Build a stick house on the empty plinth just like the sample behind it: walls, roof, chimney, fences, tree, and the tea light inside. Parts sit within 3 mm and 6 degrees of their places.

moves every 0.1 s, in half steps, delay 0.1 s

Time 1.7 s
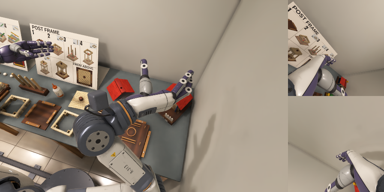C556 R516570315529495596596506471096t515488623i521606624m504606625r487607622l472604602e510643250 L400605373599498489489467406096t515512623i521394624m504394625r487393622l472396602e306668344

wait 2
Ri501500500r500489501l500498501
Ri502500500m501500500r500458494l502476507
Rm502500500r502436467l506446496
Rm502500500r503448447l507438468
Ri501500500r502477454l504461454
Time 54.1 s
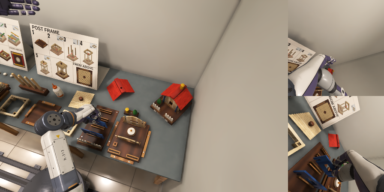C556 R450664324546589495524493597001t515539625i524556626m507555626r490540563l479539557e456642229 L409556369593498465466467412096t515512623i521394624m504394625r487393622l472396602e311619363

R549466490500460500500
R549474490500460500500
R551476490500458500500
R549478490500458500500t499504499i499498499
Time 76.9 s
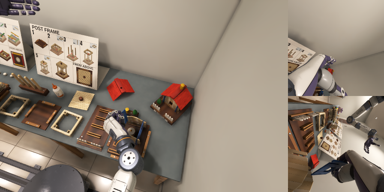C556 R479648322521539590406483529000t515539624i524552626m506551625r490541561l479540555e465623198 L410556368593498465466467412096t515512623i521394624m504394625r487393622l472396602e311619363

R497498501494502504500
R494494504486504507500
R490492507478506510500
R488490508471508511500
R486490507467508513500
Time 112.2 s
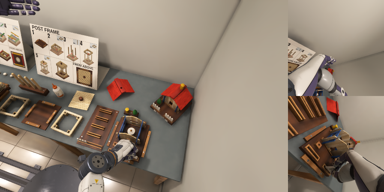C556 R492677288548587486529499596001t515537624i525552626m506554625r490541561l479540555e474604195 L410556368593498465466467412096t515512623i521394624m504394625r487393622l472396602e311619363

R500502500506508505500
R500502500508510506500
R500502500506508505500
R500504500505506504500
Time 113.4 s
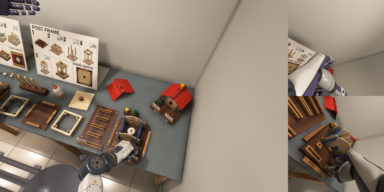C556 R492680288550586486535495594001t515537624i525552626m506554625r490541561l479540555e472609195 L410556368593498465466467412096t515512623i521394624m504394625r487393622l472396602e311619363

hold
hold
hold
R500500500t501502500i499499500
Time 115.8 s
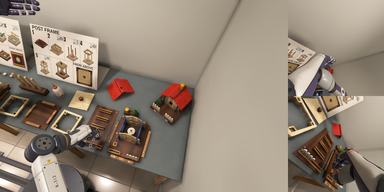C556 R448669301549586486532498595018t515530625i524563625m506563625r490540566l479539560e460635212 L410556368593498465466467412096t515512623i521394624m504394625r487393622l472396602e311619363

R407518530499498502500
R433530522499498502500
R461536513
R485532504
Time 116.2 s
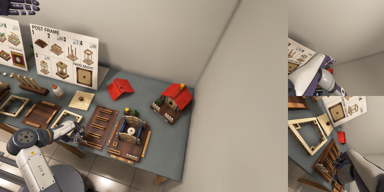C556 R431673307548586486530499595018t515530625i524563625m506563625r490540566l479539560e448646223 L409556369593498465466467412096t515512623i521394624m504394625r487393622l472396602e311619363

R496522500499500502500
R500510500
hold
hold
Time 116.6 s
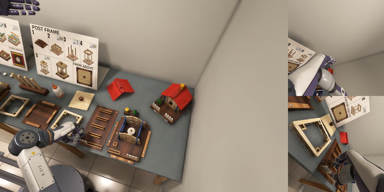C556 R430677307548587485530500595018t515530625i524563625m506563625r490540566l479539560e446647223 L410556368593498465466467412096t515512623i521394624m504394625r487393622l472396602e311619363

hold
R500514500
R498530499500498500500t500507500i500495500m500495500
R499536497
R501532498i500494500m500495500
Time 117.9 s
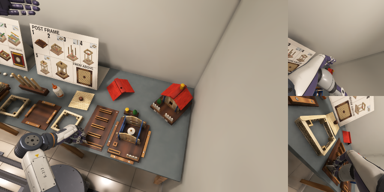C556 R430684307548587486529500596001t515540624i524555626m507555625r490540564l479539558e446647221 L410556368593498465466467412096t515512623i521394624m504394625r487393622l472396602e311619363

hold
hold
R503478499
R510456498
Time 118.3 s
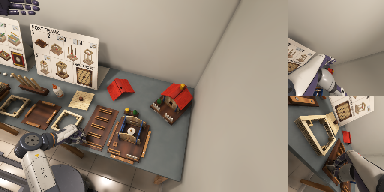C556 R430683307548587486529500596001t515540624i524555626m506555626r491540561l478539556e446647221 L410556368593498465466467412096t515512623i521394624m504394625r487393622l472396602e311619363

R534444489e533480495
R560450479e552462478
R591464470e568442454
R608478466e570426440
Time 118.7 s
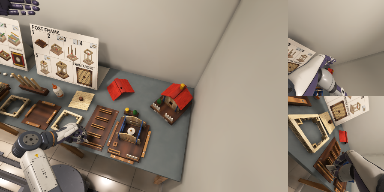C556 R438674304548587486529499596001t515540624i524555626m506555626r491540561l478539556e454641217 L409556369593498465466467412096t515512623i521394624m504394625r487393622l472396602e311619363

R616486464e569414433
R616490464e563408435
R605500465e549414441
R589514471e535428452
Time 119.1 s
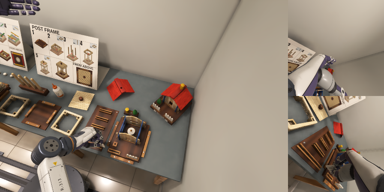C556 R457671298548587486529500596001t515540624i524555626m506555626r491540561l478539556e464629207 L410556368593498465466467412096t515512623i521394624m504394625r487393622l472396602e311619363

R558528480t500504499i499497499m500497498r499501500l501501499e517458473
R528532491
R507526499
R502514501
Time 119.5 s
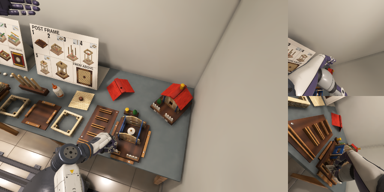C556 R470676294548587486529500596001t515539624i524555626m506555625r490541561l479540555e468619201 L410556368593499465466467412096t515512623i521394624m504394625r487393622l472396602e311619363

hold
hold
hold
R499504497506500507500
R499506497509498513500
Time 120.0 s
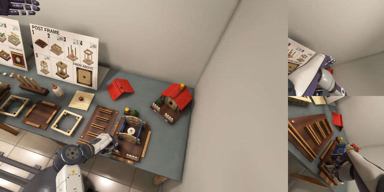C556 R470677294548587486529500596001t515539624i524555625m506555625r490541561l479540555e468620201 L410556368593498465466467412096t515512623i521394624m504394625r487393622l472396602e311619363

R502508496509498513500
R503508499505500509500m500498500
R505506498
R505504498500500500500
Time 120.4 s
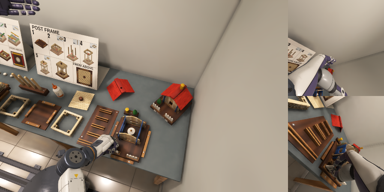C556 R470679294542590491528497596001t515539624i524555625m506555625r490541561l479540555e469616198 L410556368593498464466467412096t515512623i521394624m504394625r487393622l472396602e311619363

R503506499499500493500
R495508502497500488500
R492512503495500487500
R495510502
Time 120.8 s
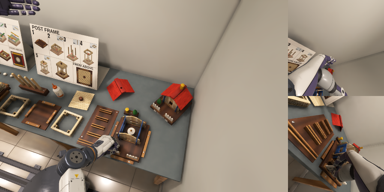C556 R470680294546588489528497596001t515539624i524555625m506555626r490541561l479540555e468620199 L410556368593498465466467412096t515512623i521394624m504394625r487393622l472396602e311619363

R497508501498500495500
hold
hold
hold
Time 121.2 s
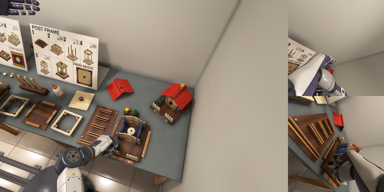C556 R470681294549587488528497596001t514539624i524555625m506555626r490541561l479540555e467621199 L410556368593498465466467412096t515512623i521394624m504394625r487393622l472396602e311619363

Rt501504499m500498499
Rt500501500i500499500m500499500
Rt500499500i500501500m500501500
Rt500497500i500504500m500504500
Rt500495500i500506500m500506500
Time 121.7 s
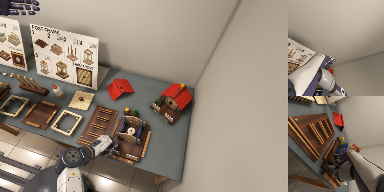C556 R470681294549587488528497596002t514538625i524555626m506555626r490541561l479540555e467621199 L410556368593498465466467412096t515512623i521394624m504394625r487393622l472396602e311619363

R500500500t501494500i500506500m500506500r500500502l500500502
Rr500499503
Rt501498500i500501500m500501500
R500496500r500500502l500500502
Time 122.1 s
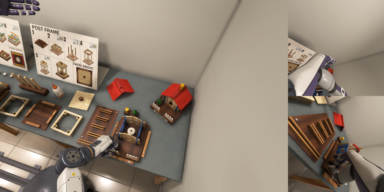C556 R470681294549587488528497596014t514533625i524561625m506562626r490541563l479540557e467621199 L410556368593498465466467412096t515512623i521394624m504394625r487393622l472396602e311619363

R500478500r500500502
R502454501t500495500i500505500m500505500
R505426509499498502500t500489500i500511500m500511500l500499501
R511410523499496502500
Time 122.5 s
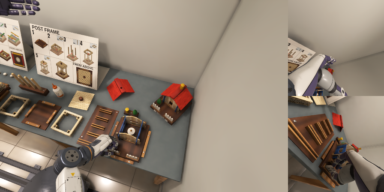C556 R470676294549587488528497596019t515530625i524564625m506564626r490540565l478540559e469618200 L410556368593498465466467412096t515512623i521394624m504394625r487393622l472396602e311619363

R527426552500492504500
R540452580500488504500
R549474600499486506500l501500500
R551482608499486506500
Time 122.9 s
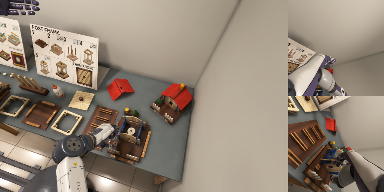C556 R474664303547588491524498597036t515522625i524572626m506572626r490540566l478539559e472617205 L409556368593498465466467412096t515512623i521394624m504394625r487393622l472396602e311619363

R553484609499486506500e511518585
R550486605501484507500e511510585
R550486605501484507500e509506586
R550490602501484507500e503504588
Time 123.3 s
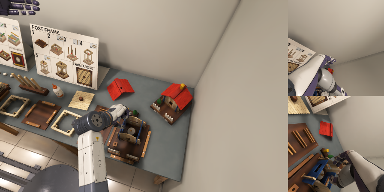C556 R485660326543590495513499599036t515521625i524572626m506572626r490540566l479540559e474621225 L410556368594498465466467412096t515512623i521394624m504394625r487393622l472396602e311619363

R544506591500488504500e499506579
R535526571501490503500
R522552543
R511566518502496501500
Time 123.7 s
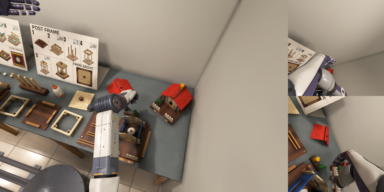C556 R492661342541591497506500600036t515521625i524572626m506573626r490540566l479540559e474622237 L410557369594498465466467412096t515512623i521394624m504394625r487393622l472396602e311619363

R501566503
R499552497
R499530497
R501514498
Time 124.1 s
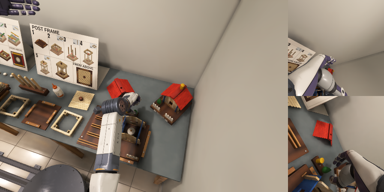C556 R493672344540592499504500600036t515521625i524572626m506573626r490540566l479540559e471626239 L410556368593499465466467412096t515512623i521394624m504394625r487393622l472396602e311619363

hold
R500502500
hold
hold
R500518500
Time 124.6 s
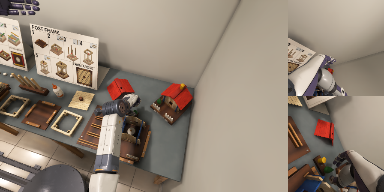C556 R493674344540591499504499600036t515521625i524572626m506573626r490540566l479540559e471626238 L410556368593498465466467412096t515512623i521394624m504394625r487393622l472396602e311619363

R499536502t500506500i500494500m500494500
R498546499
R499538502t500506500i500494500m500494500
R500524500t500505500i500494500m500494500
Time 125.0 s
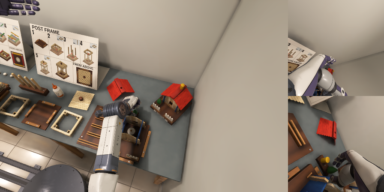C556 R493679344540592499504500600028t515525625i524568626m506568626r490540566l479540559e469628239 L410556368593498465466467412096t515512623i521394624m504394625r487393622l472396602e311619363

Rt500505500i500494500m500494500
Rt500505500i500494500m500494500
Rt501503499i500498499m500498499
Rt501506498m500498498r500500498l500500499
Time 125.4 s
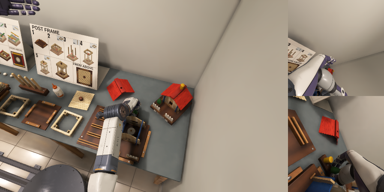C556 R493682344540591499504499600020t515528625i524563626m506563626r490540566l479540559e469629239 L410556368593498465466467412096t515512623i521394624m504394625r487393622l472396602e311619363

Ri499499499r500500497l500500497
hold
Rt500504499r500500497
hold
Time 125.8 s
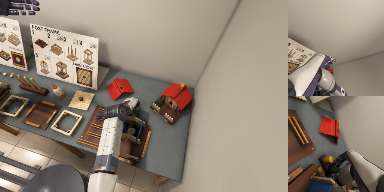C556 R493683344540591499504499600020t515529624i524564626m506563625r490540563l478540557e469629239 L410556368593498465466467412096t515512623i521394624m504394625r487393622l472396602e311619363

R500488500i500497499r500501498l500501499
R500470500
R502446501
R500432500
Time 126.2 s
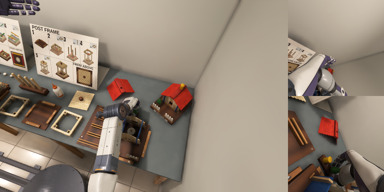C556 R493680344540592499504499600020t515529624i524563625m506563625r490541561l478540556e469629239 L410556368593498465466467412096t515512623i521394624m504394625r487393622l472396602e311619363

R500424500
R500424500
R499424497
R494424493500494500500
